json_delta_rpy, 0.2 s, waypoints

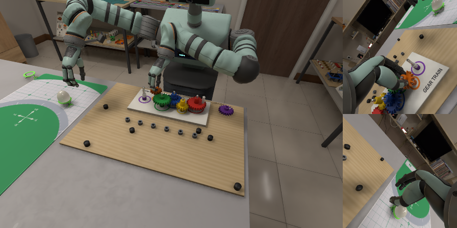R 634 -315 125, 0 0 -100, 100 -1 0, 28, tips 13 19 105, 20 60 105, 5 60 105. L 515 -67 79, 0 0 -100, -98 19 0, 11, tips 13 -27 105, 20 -50 106, 5 -51 105. Base. Camera 1075 151 482, -71 -19 -67, -29 96 3

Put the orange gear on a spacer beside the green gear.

{"right": {"position": {"x": -0.1, "y": 0.0, "z": 0.1}, "grip": 0.36, "thumb": {"thumb_x": -0.2, "thumb_y": 0.1, "thumb_z": 0.0}, "index": {"index_x": 0.0, "index_y": -0.1, "index_z": 0.0}}, "left": {"position": {"x": 0.3, "y": 0.1, "z": -4.8}, "grip": 0.00, "thumb": {"thumb_x": 1.1, "thumb_y": -9.9, "thumb_z": -2.7}, "index": {"index_x": -0.5, "index_y": 5.5, "index_z": -2.3}, "middle": {"middle_x": -0.1, "middle_y": 4.8, "middle_z": -1.8}}}
